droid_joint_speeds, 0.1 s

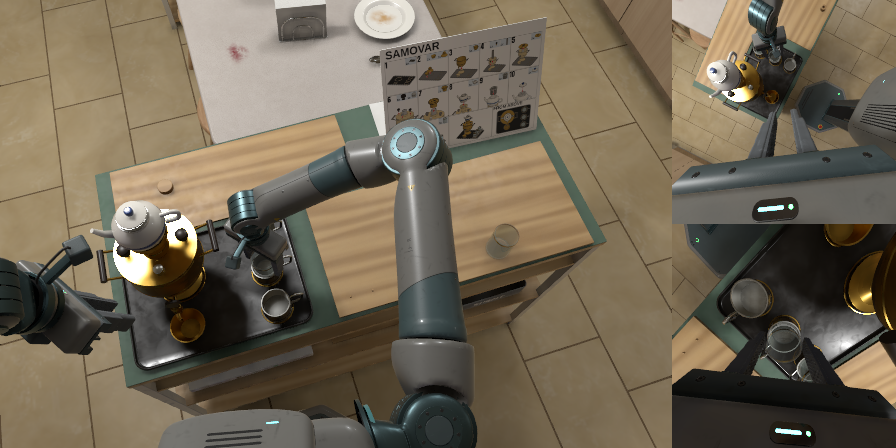R joints 96 21 -118 107 -92 64 -46, 540 -68 80, 0 0 -100, 75 66 0, 69. L joints 133 47 -82 132 -49 86 -144, 354 150 497, 14 -20 -97, -82 -58 0, 26. Torso joints 746. Base. Camera 52 -95 1294, 40 -12 -91, -29 -96 0

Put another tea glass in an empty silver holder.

[0.00, 0.00, 0.00, 0.01, 0.00, 0.00, 0.01, 0.40, 0.00, 0.00, 0.00, 0.01, 0.00, 0.00, 0.00, 0.79, 0.000, 0.000, 0.000, 0.00]
